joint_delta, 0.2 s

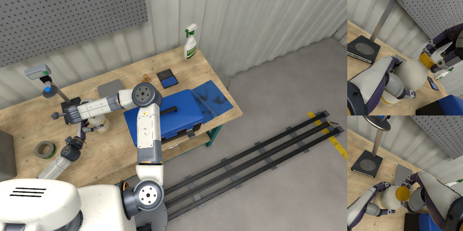R joints 102 16 -108 102 61 -77 100, 559 6 215, 0 0 -100, 99 -12 1, 34, tips 6 22 123, 26 71 125, 7 72 125, -10 43 56, -22 41 51. L joints 21 33 -53 106 -26 -23 147, 558 10 126, 35 -91 -20, -93 -36 0, 80, tips 16 0 124, 22 -94 125, 5 -96 125, -11 -95 121, -27 -92 108. Torso joints 779. Base. Camera 5 -296 1130, 41 -11 -90, -27 -96 -1

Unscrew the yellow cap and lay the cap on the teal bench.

R503567491520509681246486t509525494i497487497m499486495r500500500l501500500 L499500501494499506502485t499446489i499530499m500516499r500509501l500500500 B500500500
